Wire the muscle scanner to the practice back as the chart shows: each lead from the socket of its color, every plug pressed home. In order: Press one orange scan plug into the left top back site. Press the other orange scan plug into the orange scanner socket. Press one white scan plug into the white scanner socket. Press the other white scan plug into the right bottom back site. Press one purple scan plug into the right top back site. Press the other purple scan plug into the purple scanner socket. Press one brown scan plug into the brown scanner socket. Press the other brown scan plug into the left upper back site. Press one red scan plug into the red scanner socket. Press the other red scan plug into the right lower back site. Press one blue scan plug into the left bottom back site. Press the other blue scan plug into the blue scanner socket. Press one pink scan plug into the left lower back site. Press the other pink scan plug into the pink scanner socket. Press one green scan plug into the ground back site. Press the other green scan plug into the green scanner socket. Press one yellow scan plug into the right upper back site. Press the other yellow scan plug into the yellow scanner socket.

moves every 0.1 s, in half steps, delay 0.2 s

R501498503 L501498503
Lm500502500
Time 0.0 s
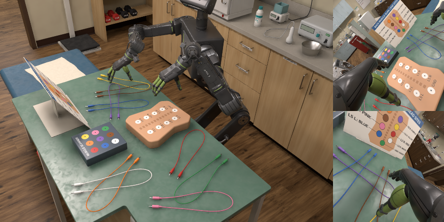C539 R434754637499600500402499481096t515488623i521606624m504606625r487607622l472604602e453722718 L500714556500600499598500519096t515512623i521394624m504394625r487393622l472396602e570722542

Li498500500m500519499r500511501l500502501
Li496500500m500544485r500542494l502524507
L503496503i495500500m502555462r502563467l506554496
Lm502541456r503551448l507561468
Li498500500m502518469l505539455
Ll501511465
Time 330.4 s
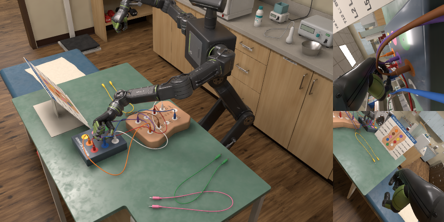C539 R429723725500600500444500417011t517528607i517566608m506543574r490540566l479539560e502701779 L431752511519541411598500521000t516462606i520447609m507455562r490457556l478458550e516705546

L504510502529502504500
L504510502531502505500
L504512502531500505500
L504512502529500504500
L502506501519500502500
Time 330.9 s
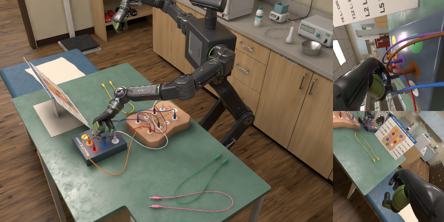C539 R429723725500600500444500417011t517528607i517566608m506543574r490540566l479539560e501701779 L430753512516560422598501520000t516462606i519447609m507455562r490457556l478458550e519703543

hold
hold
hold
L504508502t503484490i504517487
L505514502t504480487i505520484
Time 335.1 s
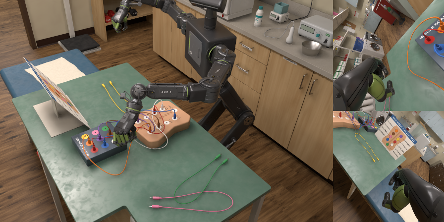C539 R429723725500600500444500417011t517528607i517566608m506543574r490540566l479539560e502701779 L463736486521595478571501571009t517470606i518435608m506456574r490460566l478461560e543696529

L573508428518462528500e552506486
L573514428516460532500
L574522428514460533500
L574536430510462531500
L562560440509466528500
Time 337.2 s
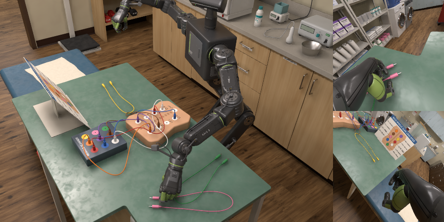C539 R429723724500600500444500417011t517528607i517566608m506543574r490540566l479539560e501701779 L495772452467594500502500600009t517470606i518435608m506456574r490460566l478461560e568710525

L503512499
L502510501
hold
hold
Lt499501501
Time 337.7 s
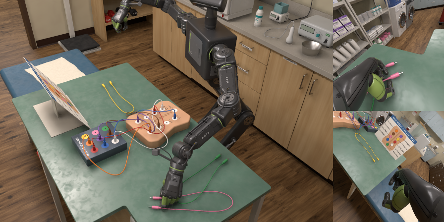C539 R429723725500600500444500417011t517528607i517566608m506543574r490540566l479539560e502700779 L495776450467594500501500600009t518470606i518435607m506456574r490460566l478461560e566712525

hold
L502508501501500498500i500501501
L502506501501500489500t499501502
L502504501499500482500
L502504501500500487500t499502502
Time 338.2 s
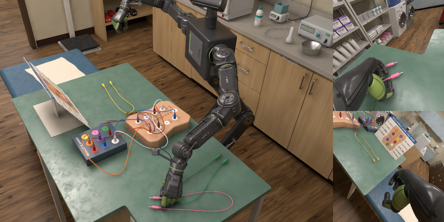C539 R429723725500600500444500417011t517528607i517566608m506543574r490540566l479539560e502700779 L495776450468595500501500600009t518470606i518436607m506456574r490460566l478461560e566712525

Li499500501
hold
hold
hold
Lt499496500i500505500
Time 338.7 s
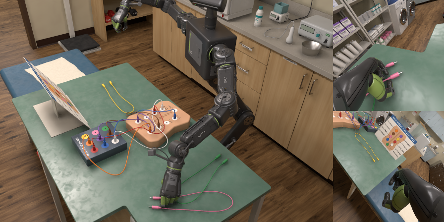C539 R429723725500600500444500417011t517528607i517566608m506543574r490540566l479539560e501700779 L496776450475597500501500600009t518470607i518436608m506456574r490460566l478461560e563711525

Li501505500
Li501506500
Lt500497500i501505500
Li500505500
Lt500502500i500505500
Lt500504500i501505500
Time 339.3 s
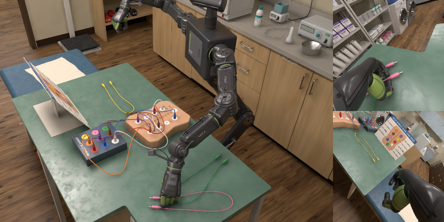C539 R429723725500600500444500417011t517528607i517566608m506543574r490540566l479539560e501700779 L496776450475597500501500600002t518466606i519443608m506456574r490460566l478461560e563711525

Lt500497499i501504498m500500499r500500499l501500499
Lt501490496i502507495m500500497r500500497l501500497
Lt501486494i502509493
L502498501t501487495i501510494m500500497r500500497l501500497
L502488501m500500497r500500497l501500497
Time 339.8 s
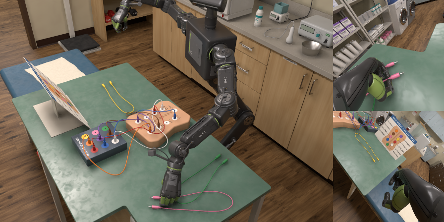C539 R429723724500600500444500417011t517528607i517566608m506543574r490540566l479539560e501700779 L496776450475597500501500600000t518465605i520449607m507456573r490460565l479461559e563712525

L502478501t501490495i501509495m500500497r500500497
L502470501t501493497i501506497m500500497r500500497l500500498
L502462501t501494498i500505498m500500497r500500497l500500498
L502458501m500500497l500500498
L501466503i500506497m500500497r500499498l500499498
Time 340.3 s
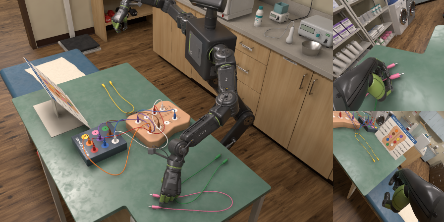C539 R429723724500600500444500417011t517528607i517566608m506543574r490540566l479539560e502700779 L496773450475597500501500600000t518463606i521449607m507456568r490460560l479461555e564710525

Lm500500497
hold
L502498501m500499498r499499499l500499499
hold
hold
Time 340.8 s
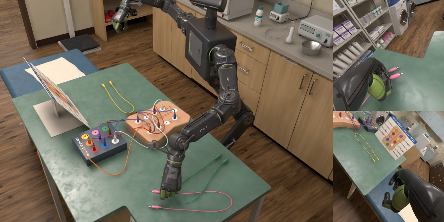C539 R429723724500600500444500417011t517528607i517566608m506543574r490540566l479539560e502700779 L496766450475597500501500600000t517464606i519448608m507456564r491459558l479460552e565708525

Lr500499499l500499499
L501496503
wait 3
L502470505501506498500
L500442509501514494500
L502420514499528488500
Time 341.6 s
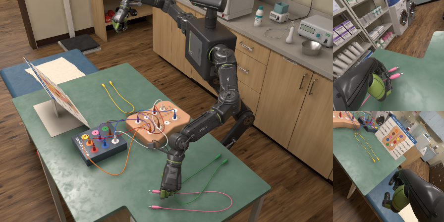C539 R429723724500600500444500417011t517528607i517566608m506543574r490540566l479539560e502700779 L496766450476597500502500600000t517464606i519448608m507455563r490458556l478458551e565708525

L501412522496542485500
L501420531495548482500
L501434540495550482500
L499450550494550484500r500499500
L501464555492550483500t501492496i501507496
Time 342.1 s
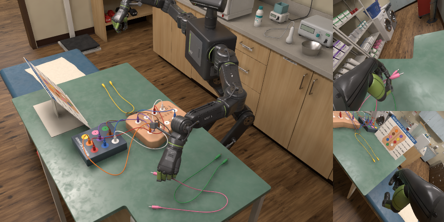C539 R429723724500600500444500417011t517528607i517566608m506543574r490540566l479539560e502700779 L496745456489599504535500594000t517464606i519448608m507455563r490458556l478458551e570703524

L502474558490550484500t502491495i502508495
L502478558489550486500t502490494i502509494
L502484558486548487500t502491495i502508495
L500486557485548489500t501490495i502509495
L500490557485550489500t501488494i502510494
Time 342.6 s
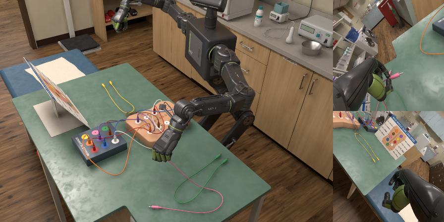C539 R429723724500600500444500417011t517528607i517566608m506543574r490540566l479539560e502700779 L497737471504600495575500567000t517463606i519449608m507455563r490457556l478458551e578701525

L501492555484550491500t502487493i503511493
L502492554485550493500t502488494i502510493
L502492554485550495500t502490494i502509494
L502494554482548496500t502488494i502511494
L502496554483548499500t502490494i502509494
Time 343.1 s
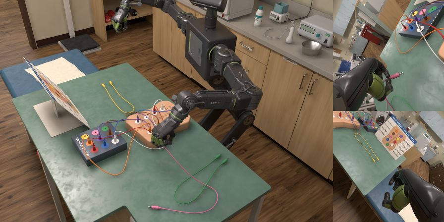C539 R429723724500600500444500417011t517528607i517566608m506543574r490540566l479539560e501700779 L497735485506597476597500525000t517463606i519449608m507455563r490457556l478458551e586701526

L504498554482550501500t502488493i502511493
L504498554482550501500t502489494i502509494
L502496554483548503500t501491495i502508495
L502496554484548506500t501489494i502509494
L504498554483550508500t502491495i502508495e529506509
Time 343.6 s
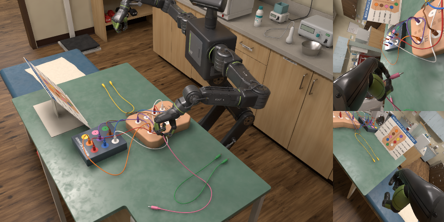C539 R429723724500600500444500417011t517528607i517566608m506543574r490540566l479539560e501700779 L496734500491591459598499478000t517463607i519449608m507455563r490457556l478458551e594701528

L504500554485550509500t502489494i502509494e526510510
Re498504499 L504500554485550509500t502488493i502511493e523510508
L504498554486550511500t502487493i503512492
L503498556487550514500t502485492i503513491
L503502556489550515500
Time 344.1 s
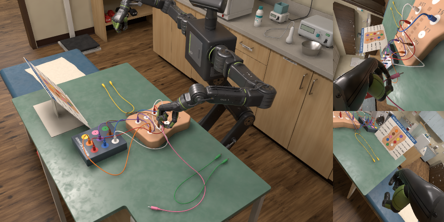C539 R429723724500600500444500417011t517528607i517566608m506543574r490540566l479539560e501702779 L496734515463582456576499436000t517463607i520449608m507455563r490457556l478458551e602703530

L502502558491550516500
L504502559491548516500
L504502563493550516500
L502504567494550517500
L503506570496550518500
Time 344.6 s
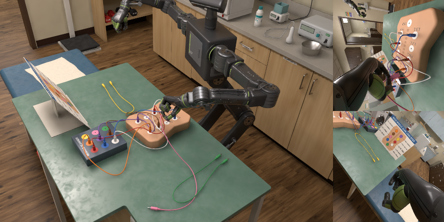C539 R429723724500600500444500417011t517528607i517566608m506543574r490540566l479539560e501701779 L495734532435570472539499408000t517463607i519449608m507455563r490457556l478458551e606704533

L504512572498550519500
L502528567499546517500
L501544555500540515500
L502550534499526511500t502487493i503511493
L503546512500512504500t502491495i502508495r500499499
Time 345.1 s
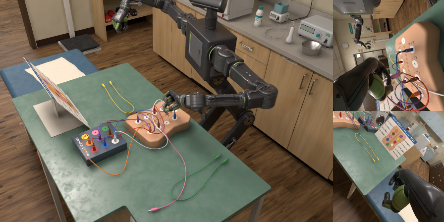C539 R429723725500600500444500417011t517528607i517566608m506543574r490540566l479539560e501701779 L495739552418557504494500400000t517463607i519449608m507455563r490457556l478458551e605704532

L503526503t501493496i501507496
L502508501
hold
Lt501494497i501505497r499501500
L501498498m500500502r500501502l501501502
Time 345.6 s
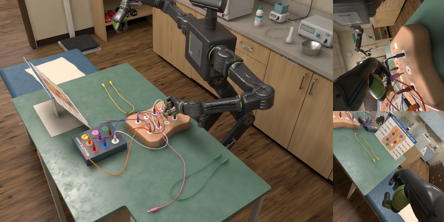C539 R429723724500600500444500417011t517528607i517566608m506543574r490540566l479539560e501701779 L495746556417554512486500401000t517463607i519449608m507455563r490456555l478458550e602704530

hold
Lm500500503r500501503l501501502
hold
L501504503
L500516504
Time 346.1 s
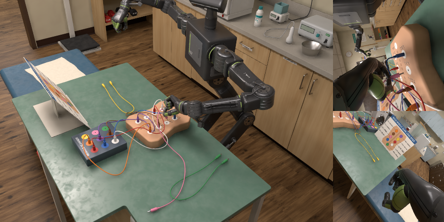C539 R429723724500600500444500417011t517528607i517566608m506543574r490540566l479539560e501701779 L495746555417554512486500401000t517463607i519449608m507455565r490458558l479459553e602704530

L499522506
L498516504
L497508503
L497506503
L499506502
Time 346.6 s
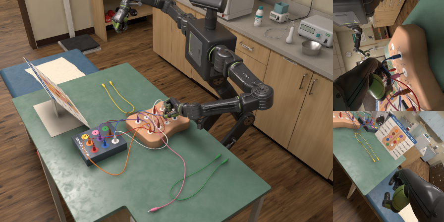C539 R429723724500600500444500417011t517528607i517566608m506543574r490540566l479539560e501701779 L495750556417554512486500401000t517463607i519449608m507455566r490458559l479459553e601705530

L502506501
L505504498
L511502496
L514500493
L515502491m500501501l500500501
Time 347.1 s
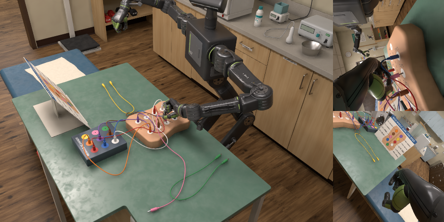C539 R429723725500600500444500417011t517528607i517566608m506543574r490540566l479539560e501701779 L495752557417554512486499401000t517463607i519448608m507455566r490458559l479459553e600705530

L515502491t501493497i501507496
L515502491t502493496
L511502494500500496500t502492496i502508495
L506502496498500486500i502509494
L503504499497502479500t501491496
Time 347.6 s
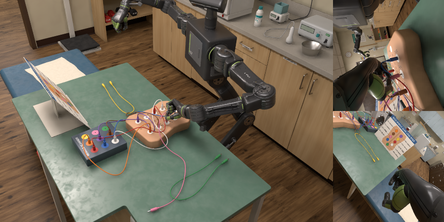C539 R429723725500600500444500417011t517528607i517566608m506543574r490540566l479539560e501701779 L498752555417555512486500401000t517463607i519448609m507456567r490458559l478459554e603704531

L501504498497502477500t500490495i500511493
L500502496498500481500t501489494i501511492m500499499
hold
Lt502489494i502513491r500500499l500500499
hold
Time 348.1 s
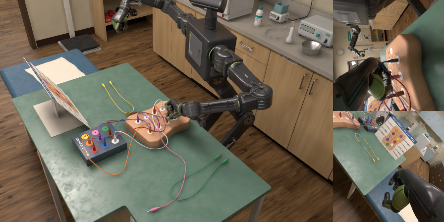C539 R429723725500600500444500417011t517528607i517566608m506543574r490540566l479539560e501701779 L499753555428568511485500401000t517463607i519447610m507456566r490458559l478459554e600704530

Lt502487493m500500499r500499498
L502502501i503514490
L502506501t502486492
L503510499i504515489r500500501
L503512499t503485492
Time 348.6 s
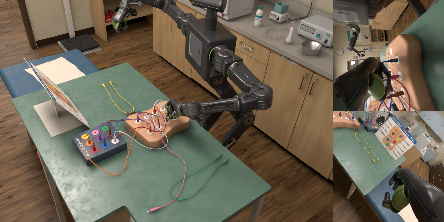C539 R429723725500600500444500417011t517528607i517566608m506543574r490540566l479539560e501701779 L499753555427568511485500401000t517463606i519447609m507455565r490457557l478459553e599704530

L501514498t503485491i504516488
L501516498
L501516498t503483490i504517487r500500499
hold
Lt504482489i505518486
